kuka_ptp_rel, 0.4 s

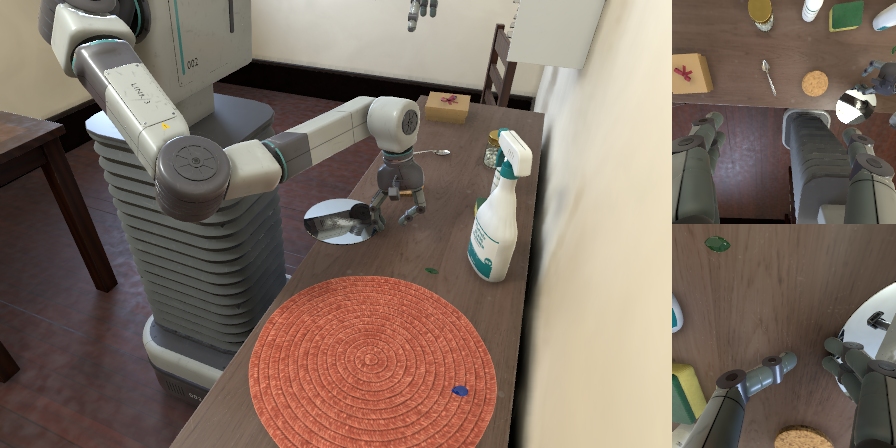R joints 60 25 -76 98 49 -87 -121, 570 -47 25, 17 3 -99, -97 -17 -17, 30, tips 0 4 138, 12 52 146, -12 51 146. L joints 95 53 -64 98 -87 115 -45, 490 251 367, 0 0 -100, 0 -100 0, 126, tips 0 75 145, 12 -74 147, -12 -74 147. Torso joints 270. Camera 730 -813 600, -31 74 -60, 92 39 0

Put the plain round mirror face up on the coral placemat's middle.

R: PTP_REL {A1 0.86, A2 2.20, A3 0.76, A4 4.63, A5 0.59, A6 -1.00, A7 0.39}
R: GRIP(26.3)
R: SET_index({index_x 0.0, index_y 0.4, index_z 0.7})
R: SET_middle({middle_x 0.0, middle_y -4.8, middle_z 2.3})
L: PTP_REL {A1 -0.03, A2 0.04, A3 0.00, A4 0.12, A5 0.02, A6 -0.02, A7 0.08}
